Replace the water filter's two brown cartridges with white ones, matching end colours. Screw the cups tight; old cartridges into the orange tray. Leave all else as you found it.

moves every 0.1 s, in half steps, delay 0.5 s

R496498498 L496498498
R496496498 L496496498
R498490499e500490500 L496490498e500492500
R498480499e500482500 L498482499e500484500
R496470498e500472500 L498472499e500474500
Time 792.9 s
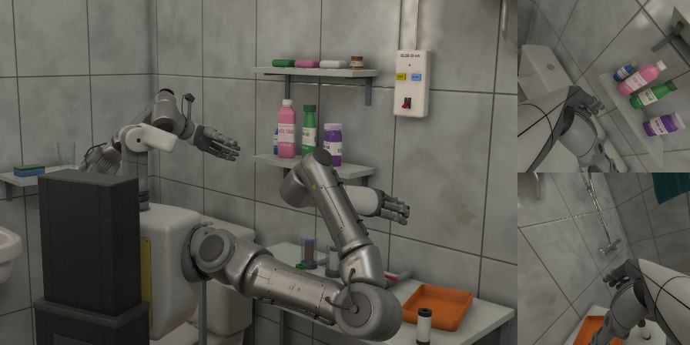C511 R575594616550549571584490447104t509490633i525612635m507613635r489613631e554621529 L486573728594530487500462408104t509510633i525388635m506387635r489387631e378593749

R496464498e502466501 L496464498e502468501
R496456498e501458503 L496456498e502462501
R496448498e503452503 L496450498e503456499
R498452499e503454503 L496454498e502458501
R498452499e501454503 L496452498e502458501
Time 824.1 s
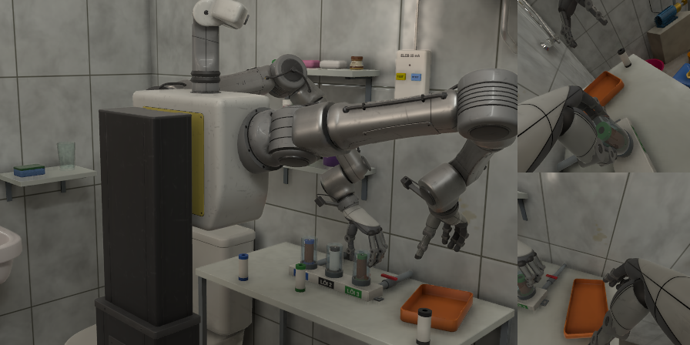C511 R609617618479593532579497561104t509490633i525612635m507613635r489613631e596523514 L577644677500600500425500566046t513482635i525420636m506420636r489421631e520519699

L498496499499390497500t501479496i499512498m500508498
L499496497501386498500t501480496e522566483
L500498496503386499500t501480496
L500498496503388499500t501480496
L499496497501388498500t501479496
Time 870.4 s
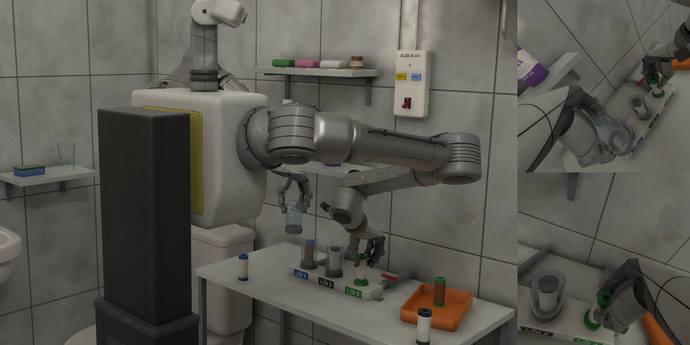C511 R576646676492596525584493553020t516534633i524570635m506571635r489565632e611559593 L530615705500600500409500459043t514479634i525419635m507420634r489424632e456515744

Rt505539480 Lt498482496
Rt505540480i494477491 Lt498482496
Rt505539480 Lt498482496
R501508498t502523491i498486495m501492497 Lt498482496
R499500497t500502500i500499500m500499500 Lt498482496
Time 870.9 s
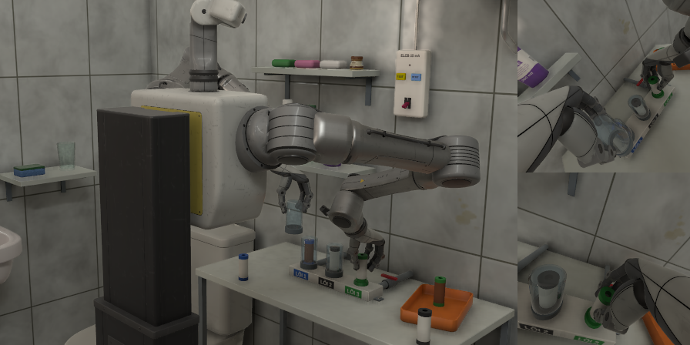C511 R576649676492596525584493553019t516535633i528569635m505571635r489565632e611561594 L530615705500600500409500459043t514479634i525419635m507420634r489424632e456515744

R498496499t500499500i499500500m500501500r500501500 Lt498482496
R498496499i499501500 Lt498482496
R498494499t500500499m500501500r500502500 Lt498482496
Ri500501500m500501500r500502500 Lt498482496
R499486497t500497500i500504500m500504500r500505500 Lt498482496
R499472497t498490500i500509500m501509500r500511500 Lt498482496
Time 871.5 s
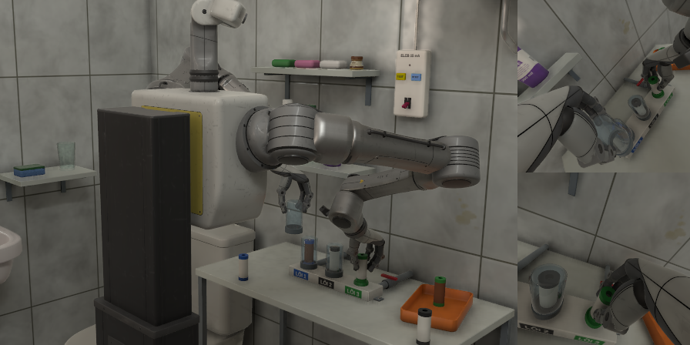C511 R576649676492597525584493553020t516534633i526570635m505572635r489565632e611561594 L530615705500600500409500459043t514479634i525419635m507420634r489424632e455515744

R498450499t498486501i500512500m501511500r500515500 L503500497500496500500t498482496
R499424497t498486501i500512500m501511500r500515500 L510500491500492500500t498482496i499512497
R504408484t498490500i500509500m501509500r500512500 L523498481500484500500t498482496
R516410461501498503500t499495500i500504500m501504500 L539498473502474501500t498482496
R530430432503496503500m500501500e519432415 L550498467502466501500t498482497
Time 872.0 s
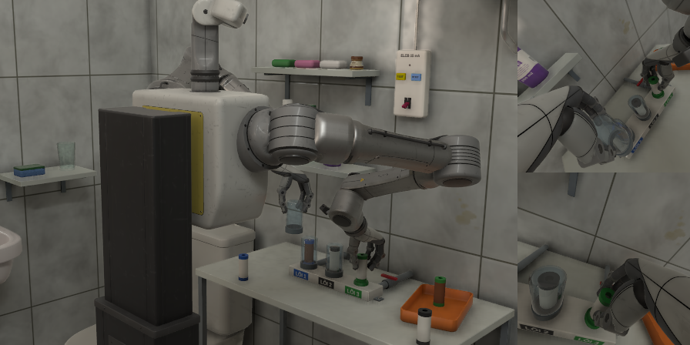C511 R576647676492597525584493553028t515531633i525574635m505575635r489569632e611559593 L531615705500600500409500459043t514479634i525419635m507420634r489424632e455514744

R540458408504496506500m500499500 L556498462500462500500t498482497
R544476397504496506500 L558496459501462498500t498481496
R545484395504496506500 L557496461503462499500t498481496
R545484395504494506500 L556498462502460501500t498481496
R543484394502494505500 L556498464500460500500t498481496
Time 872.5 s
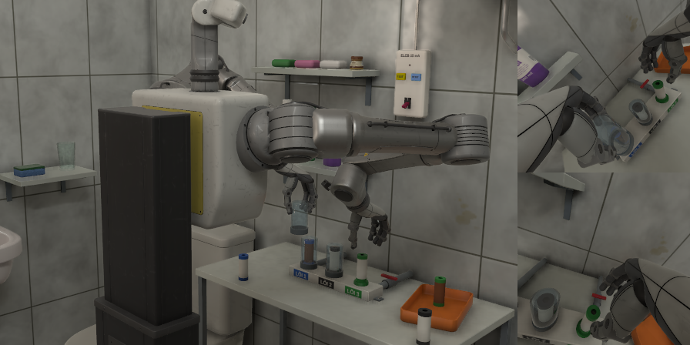C511 R578627671491596526584493554058t513514634i525588635m507589635r489588632e615543583 L537615701500600500416500446043t514479634i526420635m507420634r489424632e469517741

R543484394502496505500e458450364 L556498462501460498500t498481496
R544484397504496506500e446452372 L554498464501462498500t498481496
R541484400504496506500e439456384 L556498464500462500500t498481496
R539486404503496503500e436460396 L555498466500462500500t499481496
R536486417503496503500 L555498466501460498500t499481496
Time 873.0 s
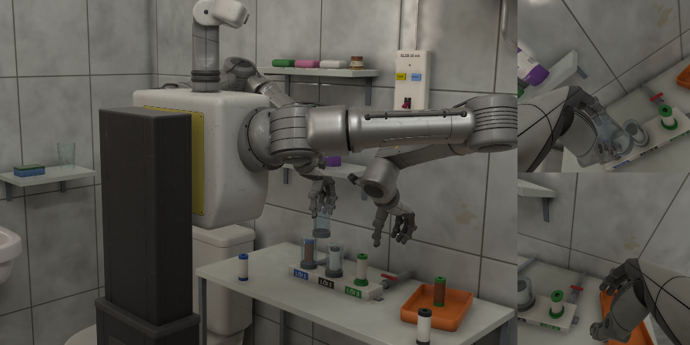C511 R590621645486595529582495557058t513514634i525588635m506588635r489588632e612532545 L552615691499600500440500420043t514479634i526420635m507420634r489424632e493523730

R524488441 L553498465501460498500t499481496
R514492465501498503500 L546506471501462498500t499481496
L531520482500462500500t499481496
L515532491500462500500t499481496
L503542497501462498500t499481496
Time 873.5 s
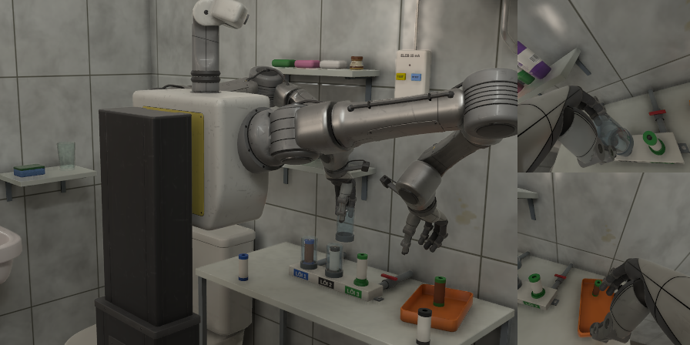C511 R600617621481593531580496560058t513514634i525588635m506588635r489588632e599522519 L566615683499600500469500405043t514479634i526420635m507420634r489424632e508528718

R496498500 L498546499501462498500t499481496
L494546498501462498500t499481496
L496546498501460498500t499481496
L497546501501460498500t499481496
L497548501498462499500t499481496
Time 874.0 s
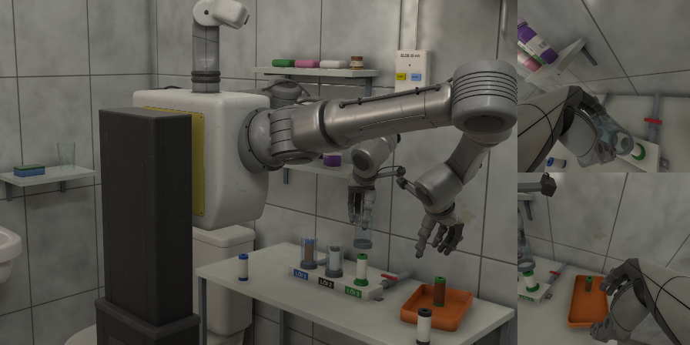C511 R604616612479592532579497561058t513514634i525588635m506588635r489588632e592519510 L577618676499600500505500400043t514479634i526420635m507420634r489424632e520537705

L496546500498464499500t499481496
L496540500501468498500t499481496
L496536498501478498500t499481496
L497530501500488500500t499481496
L497522501t499481496
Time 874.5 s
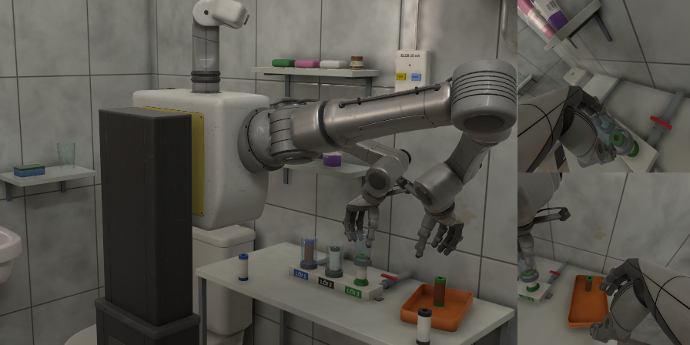C511 R604616612479592532579497561058t513514634i525588635m506588635r489588632e592519510 L577632676499600500543500410043t514479634i526420635m507420634r489424632e524552697

L496512500t499481496
Lt499482497m500507498
L500504500t499483497i498513498
Lt499483497
Lt499483497
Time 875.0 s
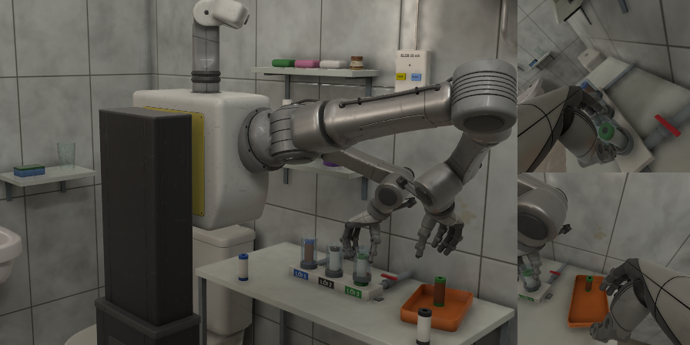C511 R604616612479592532579497561058t513514634i525588635m506588635r489588632e592519510 L577642676500600500561500421043t514479634i526420635m507420634r489424632e524560693

Lt499483497
Lt499483497
R497500501 Lt499483497
Lt499483497
R497500501 Lt499483497
Lt499483497
Lt499483497
L500502500501504498500t499483497
L499502502501526498500t499483497
L501502503500552500500t499483497
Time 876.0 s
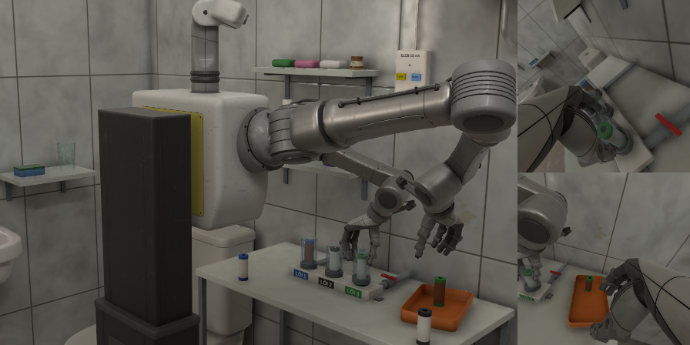C511 R604616612479592532579497561058t513514634i525588635m506588635r489588632e593519511 L577643676499600500561500421043t514478634i525418635m507419634r489424632e524561693

L501502503500580500500t499483497
L501502503500602500500t499483497
L502502501500614500500t499482496
R497500501 L502502501500616500500t499482496
L501502498500616500500t499481496
L501502498500614500500t499481496m500505498
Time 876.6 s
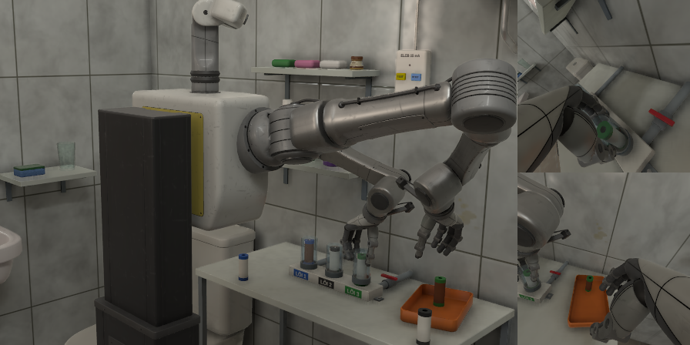C511 R604616612479592532579497561058t513514634i525588635m506588635r489588632e593519511 L577644676500600500540500408044t514479634i525419635m506419634r489424632e524558695

L501500498500614500500t499480496
L500500496498616499500t499480496i500511498m500505499
L498500495498616499500t499479496i500510498
L498502495498614499500t499479496
L496504494498612499500t499480496e517428468
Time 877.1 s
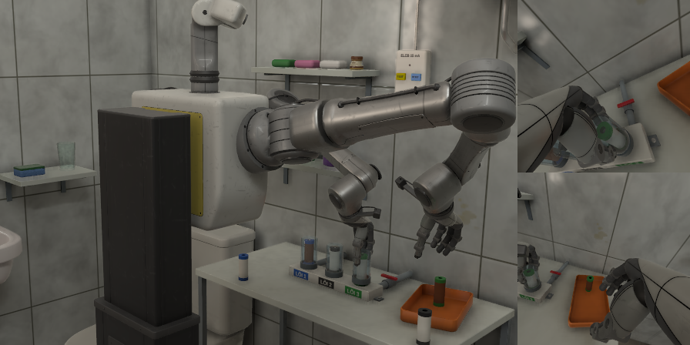C511 R604616612479592532579497561058t513514634i525588635m506588635r489588632e593519511 L577644677500600501436500423044t514480634i525420635m506420634r489424632e516541710

L498502495499610497500t499480496
L498500495499596497500t499480496
L497498497497580501500t499480496
L494500498499550502500t499479496
Lt499479496
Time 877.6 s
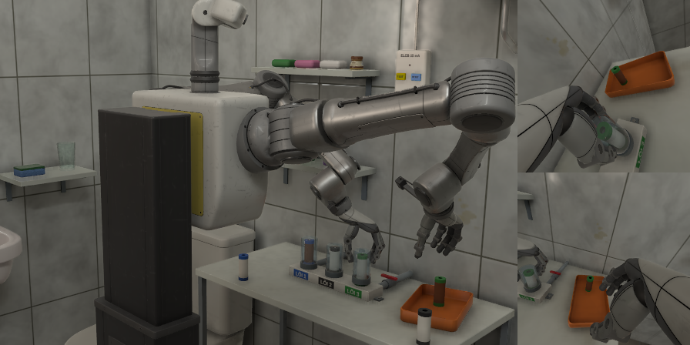C511 R604616612479592532579497561058t513514634i525588635m506588635r489588632e593519511 L577644677499600501400499504043t514480634i525421635m506421634r489424632e509532718

L493500497500504500500t499479496
Lt499479496m500504499
L494500498t499483497i499509499m500504499
L495498496t499493499i500504499m500502499
L495496496t500501500i500501500m500501500
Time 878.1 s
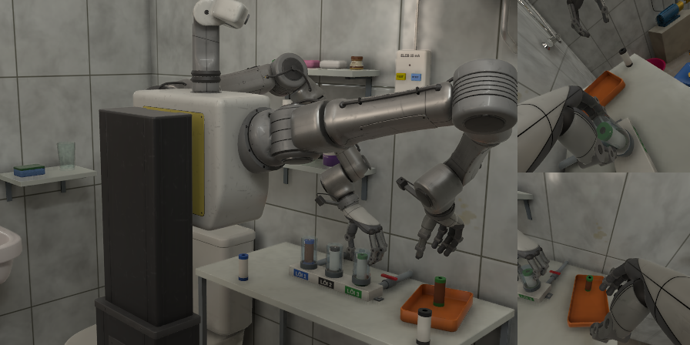C511 R604616612479592532579497561058t513514634i525588635m506588635r489588632e593519511 L578644677500600501425500566043t513481634i525421635m506421634r489424632e520518699

Li500499500m500499500r500499500
L494498498498498499500t500501500r500498500
L494498498498476499500i500499500m500499500
L496498498500450500500t500501500i500498500m500498500r500497500
L499498497500428500500t499503500i500495500m500495500r500494500
L496500498500412500500r500492500e433578611
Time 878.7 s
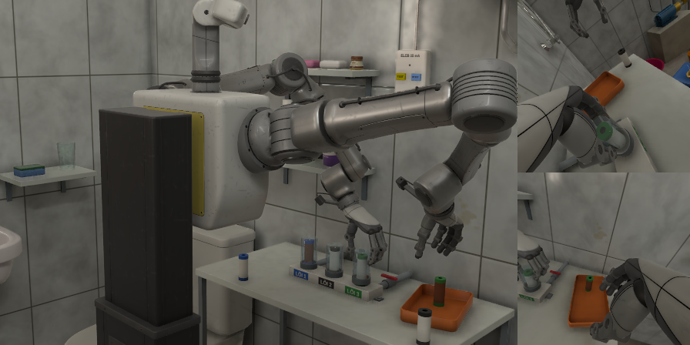C511 R604616612479592532579497561058t513514634i525588635m506588635r489588632e592519511 L577644677500600501425500566045t513481634i526420635m506420634r489424632e520518698

L493500501500402500500t500502500m500496501r500493500e440600594
L498496506501394498500t500501500i499498500
L500494500501388498500t500499500
L502496496503386499500
L500498496503388499500
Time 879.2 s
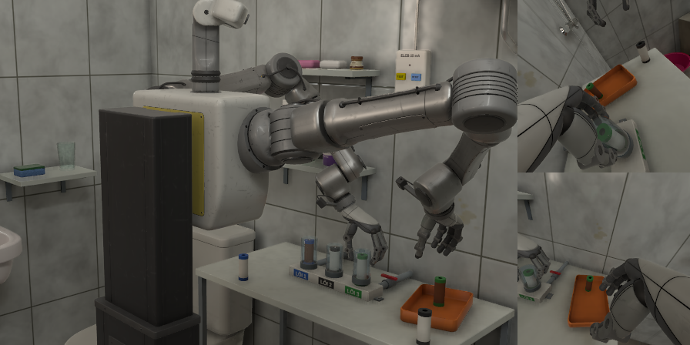C511 R604616612479592532579497561058t513514634i525588635m506588635r489588632e593519511 L577644676500600500405499532053t513485634i526416635m506416634r489418632e511525714

L501500498503388499500
L500500500503388499500
L498500499502388501500
L498498499502388501500e539544432
L498500499502386501500
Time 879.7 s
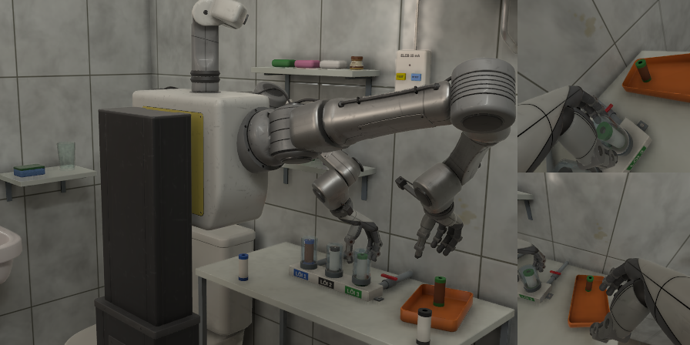C511 R604616612479592532579497561058t513514634i525588635m506588635r489588632e592519511 L577643677499600499415499447056t513486634i525413635m506413635r489413632e510541717

L499498497503396499500
L498500499502416501500
L497500501502444501500
L497500501500474500500
L498498499501494498500
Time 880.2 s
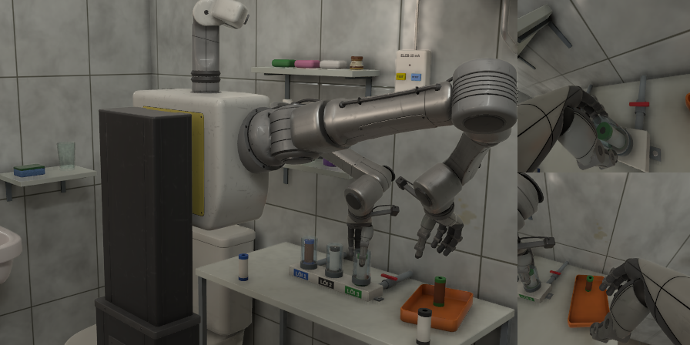C511 R604616612479592532579497561058t513514634i525588635m506588635r489588632e593519511 L577643677499600499501499400056t513485634i525413635m506413635r489413632e520553702

hold
hold
Lt501496500i500503500m500504500r500504500
L497498501t501493500i500507500m500507500r500507500
L497498501500502500500t502490500i500510500m500510500r500510500
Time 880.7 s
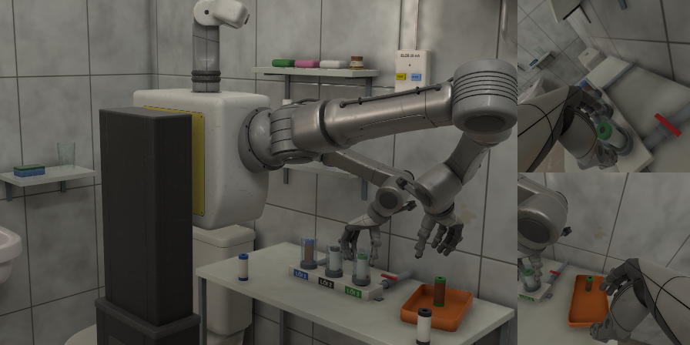C511 R604616612479592532579497561058t513514634i525588635m506588635r489588632e593519511 L577644677499600500562500421056t513485634i525413635m506413635r489413632e524561693

Lt500498500i500501500m501500500r500505500
Lt500493499i500502500m500500499
L498498499501506498500t501485497i499506499m500502498
L496498500500528500500t501482496i499509498m500505498
L496496500500556500500t501484497i499510499
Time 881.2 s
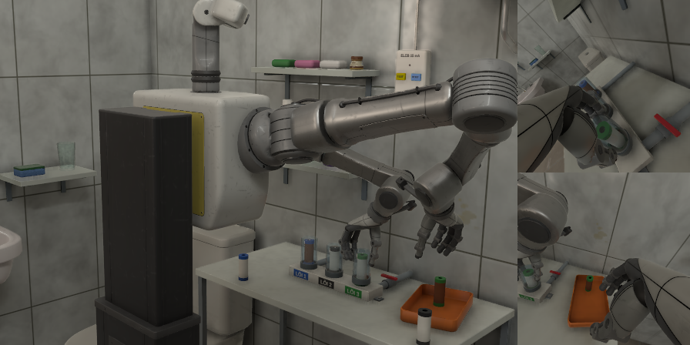C511 R604616612479592532579497561058t513514634i525588635m506588635r489588632e593519511 L577644676500600500562500421050t513482634i525416635m506416635r489416632e524561693

L497496501500584500500t501482496i499513498m500508499r500502500
L497496501498602499500t501482496
L497496501500610500500t501481496m500508499
L497498501500612500500t501481496i499511498
L497498501500612500500t501480496
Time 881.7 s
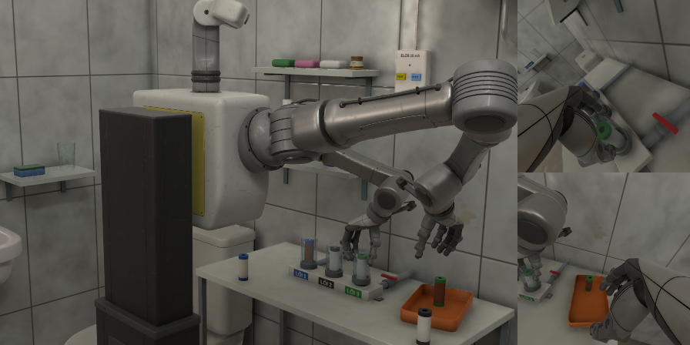C511 R604616612479592532579497561058t513514634i525588635m506588635r489588632e593519511 L577644676500600500554500416044t514478634i525418635m506417635r489421632e524560694

L497496501498612499500t501480495
L497496501498612499500t501480495
L499498502498612499500t501480495
L499498502498612499500t501480496
L498498499498610499500t501479496m500506499
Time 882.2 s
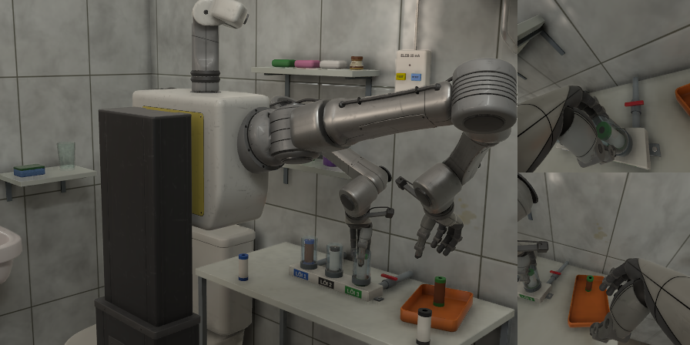C511 R604616612479592532579497561058t513514634i525588635m506588635r489588632e593519511 L577644677500600501468500405043t514479634i524419635m506419635r489423632e519547705

L498500499498606499500t501479496e526420459
L501498498498600499500t501480496
L502496501498588499500t501480496e574430383
L502496501497574501500t501480496
L499496502499550502500t501479496
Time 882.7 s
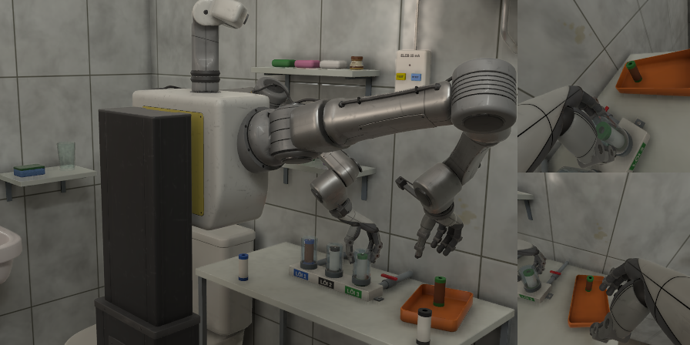C511 R604616612479592532579497561058t513514634i525588635m506588635r489588632e593519511 L577644677499600501402500478044t514479634i524419635m506419635r489423632e508535719

Lt501479495
Lt501479495
Lt500479495i500510498
L498496499500500500500t500482496i500509498m501505498
Lt500492499i500504500m500503500
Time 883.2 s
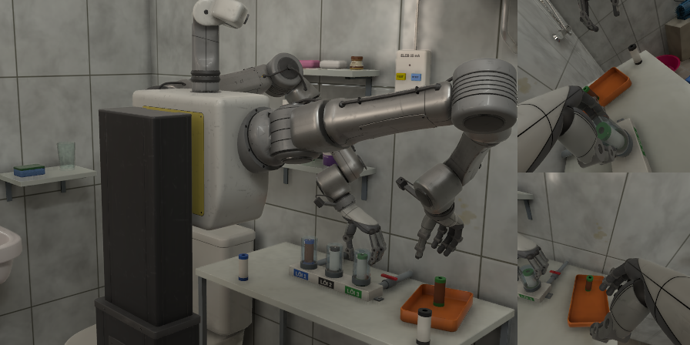C511 R604617612479592532579497561058t513514634i525588635m506588635r489588632e593519511 L577644677500600500423500563044t514479634i524420635m506419636r489423632e520518700

L501498498t500501500i499500500m499500500
L499498497500498500500i499499500m499500500r500499500
L498498499m500499500
L497498501500480500500t500499500i500498500m500498500r500498500
L500498500500452500500t500501500i500498500m500497500r500497500
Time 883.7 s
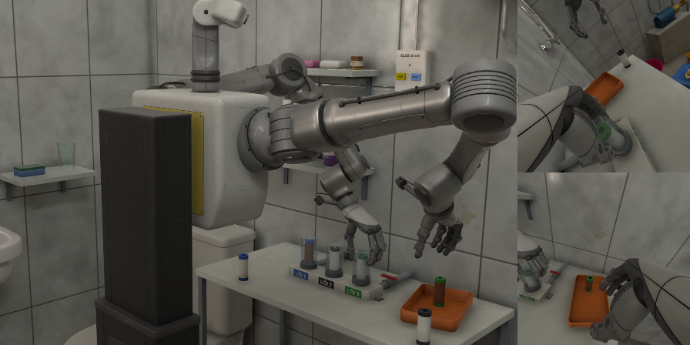C511 R604616612479592532579497561058t513514634i525588635m506588635r489588632e593519511 L577644677500600500425500567043t514479634i525419635m506419636r489423632e520518699

L499498497501426498500t499505500i500495500m500495500r500493500
L495500496500410500500r500491500e433572611
L491498501500398500500i500497500m501497500e440598594
L497496503501392498500t500500499e473592545
L500496500501388498500t500499500
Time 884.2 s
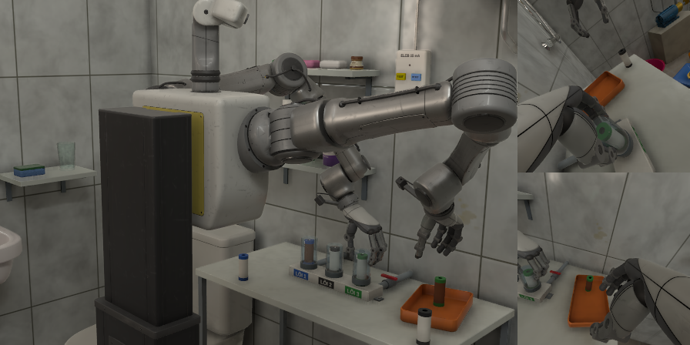C511 R604616612479592532579497561058t513514634i525588635m506588635r489588632e593519511 L577644677500600500422500562048t513482634i525418635m506418636r489422632e520518700

L502498496501386498500
L499498497503386499500e549550444
L498498499503386499500
L498498499502388501500
L496500498502388501500
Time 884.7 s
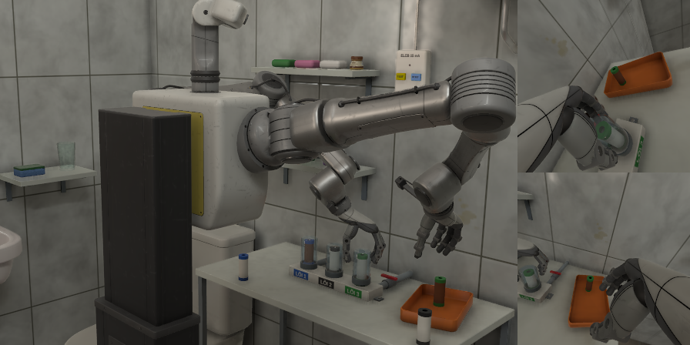C511 R604616612479592532579497561058t513514634i525588635m506588635r489588632e593519511 L577644677499600500401499486057t512487634i525413635m506413636r489413632e508534720

L496500498502388501500e539548432
L498498499502386501500
L498498499502396501500
L496500498502416501500
L496500498500444500500
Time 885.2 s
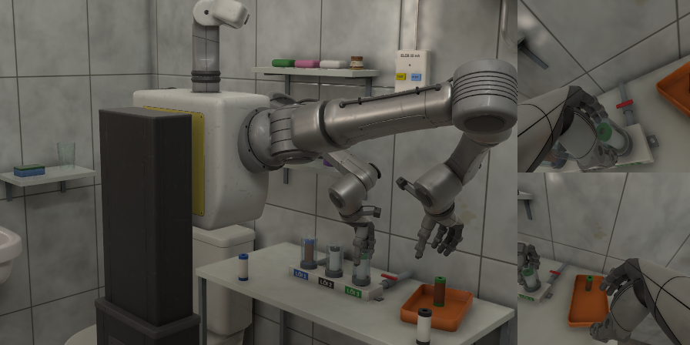C511 R604616612479592532579497561058t513514634i525588635m506588635r489588632e593519511 L577643677500600499471499404056t513486634i525413635m506413636r489412632e519550705

L496498500500474500500
hold
L496498498501500498500
L498498499
hold
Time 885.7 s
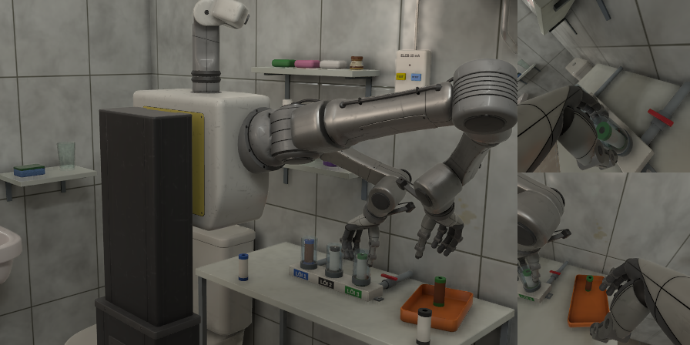C511 R604616612479592532579497561058t513514634i525588635m506588635r489588632e593519511 L577644677499600500552500414056t513486634i525413635m506413636r489412632e524559694

hold
hold
L495498502
hold
hold
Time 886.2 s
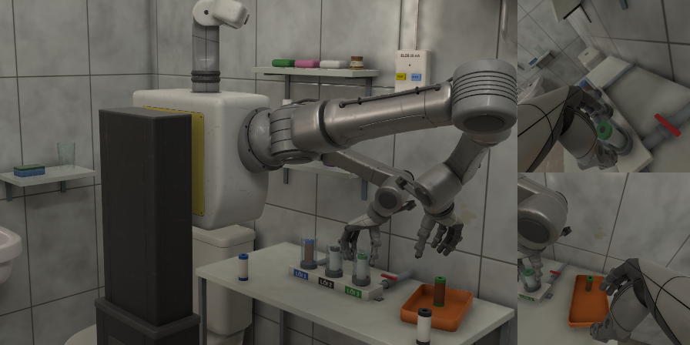C511 R604616612479592532579497561058t513514634i525588635m506588635r489588632e593519511 L577644677500600500561500421056t513486634i525413635m506413636r489412632e524561693

hold
Lt501497500i500503500m500504500r500504500
Lt501493500i500507500m500508500r500507500
L498498499500502500500t502490500i500510500m500510500r500510500
Lt502491500i500505500m500506500r500506499
Lt500498500i500501500m500501499r500505499
L497498501500506500500t500491498i500505499m500503498
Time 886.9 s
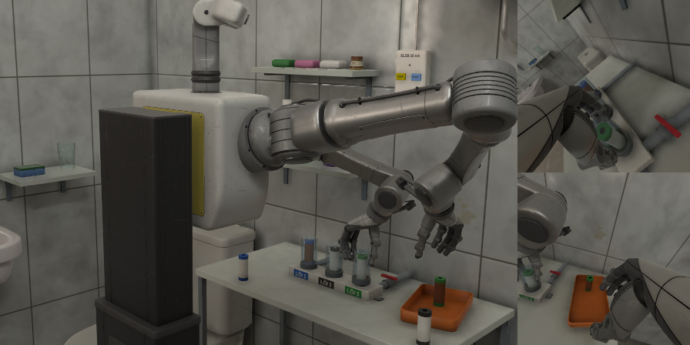C511 R604616612479592532579497561058t513514634i525588635m506588635r489588632e593519511 L577644677500600500561500421056t513486634i525413635m506413636r489412632e524560693

L497498501500528500500t501483496i499510498m500506498
L497498501500554500500t501480496i499511498m500507498
L497498501500582500500t501480496i499512498m500508498r500501500
L497498501500602500500t501480496r500502500
L497498501500610500500t501480496
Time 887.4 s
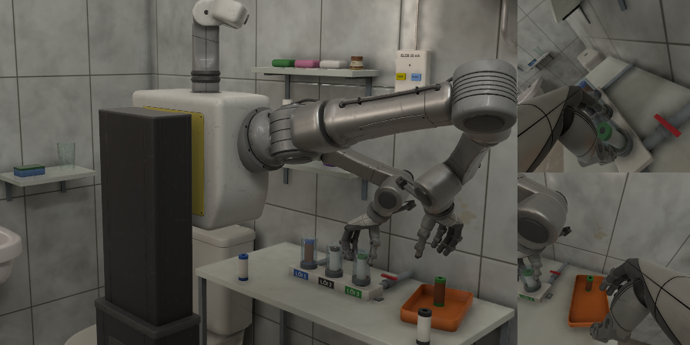C511 R604616612479592532579497561058t513514634i525588635m506588635r489588632e593519511 L577644677500600500560500420046t513481635i525418636m506419636r489423631e524560693

L497498501500612500500t501480496
L497498501498612499500t501479496
L497498501498612499500t501479496
L497498501498612499500t501479496
L497498501498612499500t501479496
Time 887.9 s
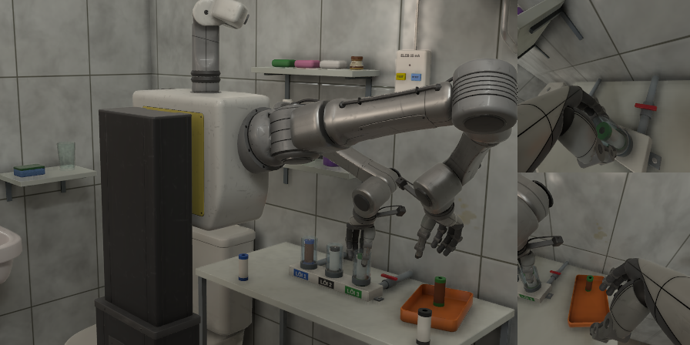C511 R604616612479592532579497561058t513514634i525588635m506588635r489588632e593519511 L577644677500600500488500401044t514480634i525420635m506420635r489425631e521549702

L497498501498612499500t501479496
L496500500498610499500t501479496e485446509
L496502498498608499500t501480496
L500500500498602499500t501480496
L500498500498588499500t501481496
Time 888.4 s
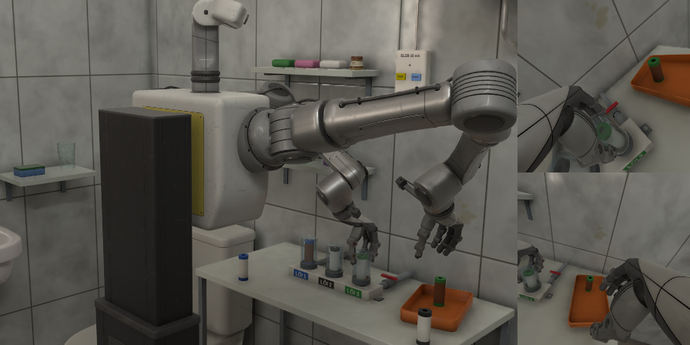C511 R604616612479592532579497561058t513514634i525588635m506588635r489588632e593519511 L577644677499600500409500459044t514480634i525420635m506420635r489425631e510537717

L499498502500574500500t501480496i499512498
L497498501499546502500t501480496
L497498501499520502500t501480496
L497498501t501480496
Lt501480496
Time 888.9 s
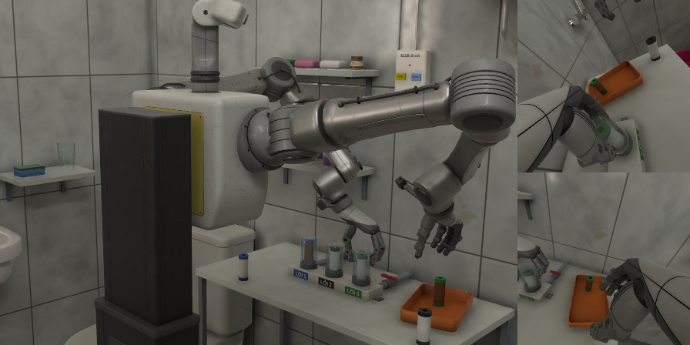C511 R604616612479592532579497561058t513514634i525588635m506588635r489588632e592519511 L577644677500600500410500543044t514479634i525419635m506419635r489425631e514522710

Lt500483497i499511498m500507499
Lt500493499i500505499m500503499
L498498499500498500500t500501500i500499500m500500499
Lm500499500r500499500
L497498501500496500500i500499500m500499500r500498500
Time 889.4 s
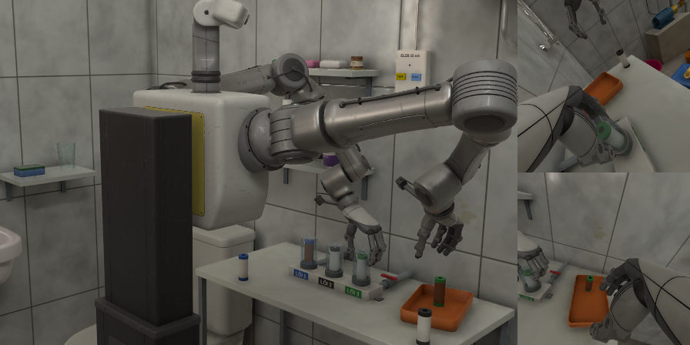C511 R604616612479592532579497561058t513514634i525588635m506588635r489588632e593519511 L577644677500600500426500567044t514479634i525419635m506419635r489425631e521518698

L497498501501476498500t500501500i500499500m500499500
L498498499501450498500t500502500i500498500m500498500r500497500
L499500497499428497500t499506500i500495500m500495500r500493500
L495502496500414500500i500496500m500496500r500490500e428582618
L493500501499402502500r500491500e438602594
L499494502501392498500t500500499e475590540
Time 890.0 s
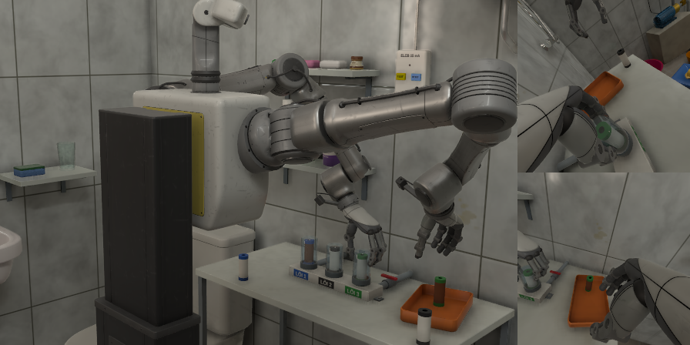C511 R604616612479592532579497561058t513514634i525588635m506588635r489588632e593519511 L577644677500600500424500565047t513481634i525417635m506417635r489424631e520518699

L502494501502388496500t500499500
L502496496503388497500
L502498496503388499500t500499500
L499500497503388499500
L498500499502388501500
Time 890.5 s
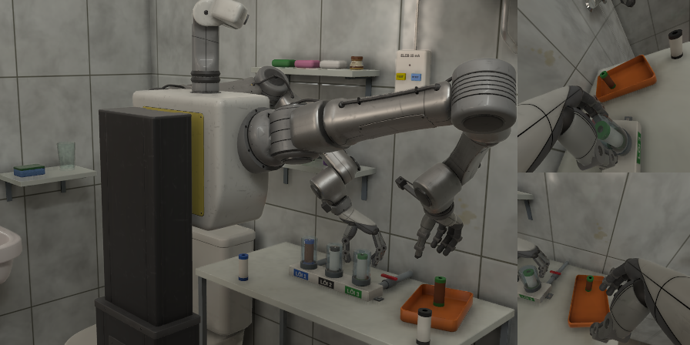C511 R604616612479592532579497561058t513514634i525588635m506588635r489588632e593519511 L576645677499600500400499506057t512487634i525413635m506413635r489414631e508531719

L498500499502388501500
L499500497503386499500e539542430
L499500497503386499500
L501498498503398499500
L498500499500416500500
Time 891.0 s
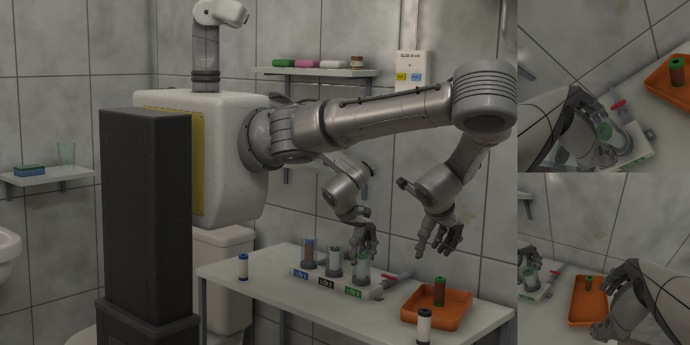C511 R604616612479592532579497561058t513514634i525588635m506588635r489588632e593519511 L577644677500600499452499412056t513485634i525413635m506413635r489413631e516549709

L497500501500444500500
L496500500500474500500
hold
hold
hold
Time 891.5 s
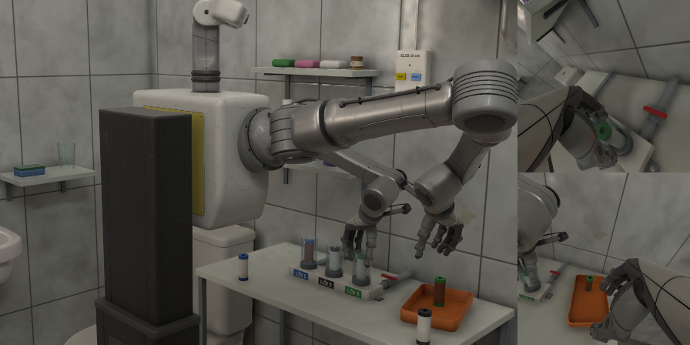C511 R604616612479592532579497561058t513514634i525588635m506588635r489588632e593519511 L577644677500600500546500411056t513485634i525413635m506413635r489413631e523560695

Lt501497500i500504500m500503500r500503500
L499498502t501493500i500507500m500507500r500507500
Lt502490500i500510500m500510500r500510500
Lt500498500i500501500m500501500r500506500
L496498498501502498500t500493499i499502499m500501499
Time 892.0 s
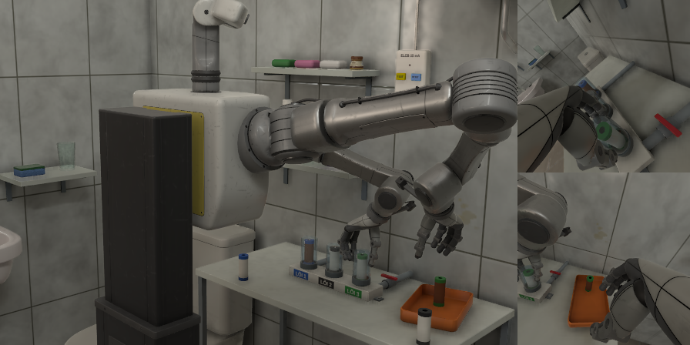C511 R604616612479592532579497561058t513514634i525588635m506588635r489588632e593519511 L577644677500600500561500421056t513485634i525413635m506413635r489413631e524562693

L496498498501506498500t501485497i499506498m500503498
L496498500500528500500t501481496i499510498m500505498
L497498501500554500500t501482497m500505499
L497496501500582500500t501481496i499511498m500507499r500502500
L497496501500602500500t501481496
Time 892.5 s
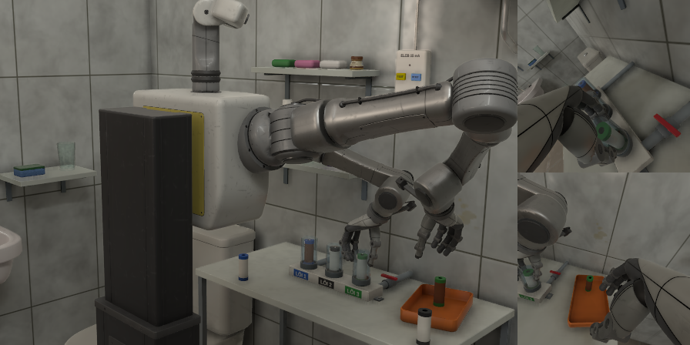C511 R604616612479592532579497561058t513514634i525588635m506588635r489588632e593519511 L577644677500600500561500421047t513481634i525419636m506418636r489421631e524562693

L497498501500612500500t501481497
L497498503500612500500t501481497
L497498503500612500500t501481496i499510499
L497498501500612500500t501480496
L497498501498614499500t501480496m500505499
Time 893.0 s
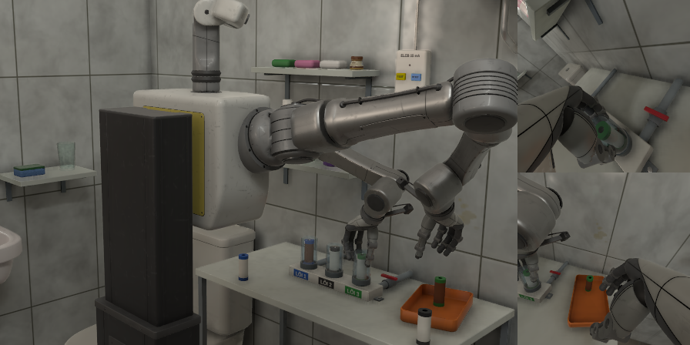C511 R604616612479592532579497561058t513514634i525588635m506588635r489588632e593519511 L577644677500600500528500404044t514479634i525419635m506418635r489422631e522557698

L497498503498614499500t501480496
L497498503498612499500t501480496
L497500501498610499500t501480496
L498502499498606499500t500481496e525420460
L502500501497600497500t500481496m500506499
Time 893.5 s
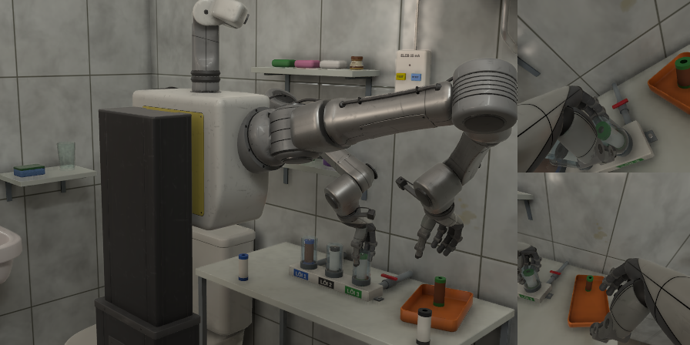C511 R604616612479592532579497561058t513514634i525588635m506588635r489588632e593519511 L577644677499600500426500433044t514479634i525420635m506419635r489423631e512540715

L501498503498588499500t500481496e574428383
L501496503500576500500t500481496
L498498504499550502500t500480496
L498498504499522502500t500480496
Lt500480496
